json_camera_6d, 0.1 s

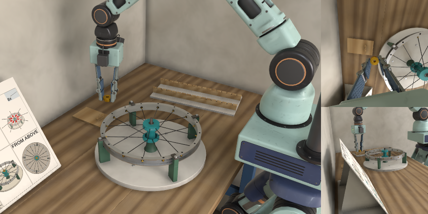R -180 -43 1255, -6 85 53, 98 14 -11, 27. Base. Camera 752, 3 -86 -51
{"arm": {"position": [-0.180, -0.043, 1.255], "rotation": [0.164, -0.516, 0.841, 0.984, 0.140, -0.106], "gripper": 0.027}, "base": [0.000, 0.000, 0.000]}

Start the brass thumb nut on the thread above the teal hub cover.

{"arm": {"position": [-0.134, -0.039, 1.210], "rotation": [-0.157, -0.522, 0.838, 0.987, -0.048, 0.155], "gripper": 0.000}, "base": [0.000, 0.000, 0.000]}
